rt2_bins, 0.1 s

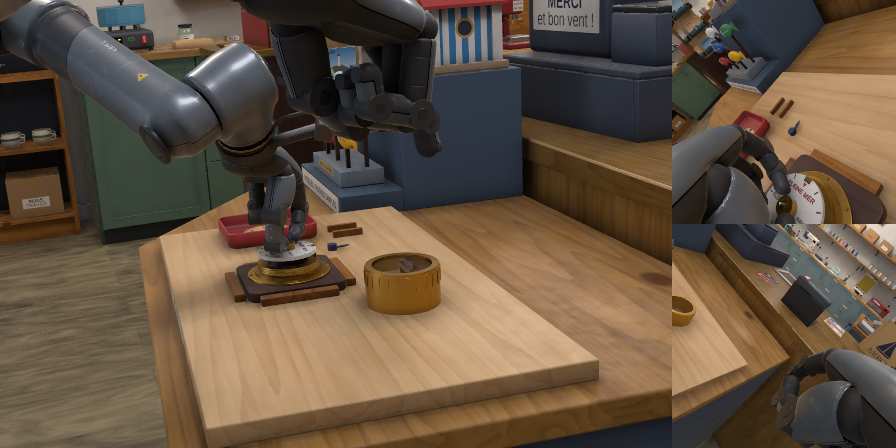R 516 -193 1085, 8 3 -100, 92 37 8, 0, tips 35 77 95, 30 110 120, 6 40 65, -13 38 60. L 548 287 902, -1 1 -100, -37 -93 0, 7, tips 17 -29 108, 25 -62 109, 6 -44 75, -13 -40 66. Camera 383 -698 1195, 22 94 -26, 97 -24 -7

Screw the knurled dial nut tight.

0 128 128 128 128 128 128 255 128 128 128 128 128 128 128 128 128 128 128 128 128 128 128 128 129 128 245 128 127 128 128 129 128 128 128 128 128 128 128
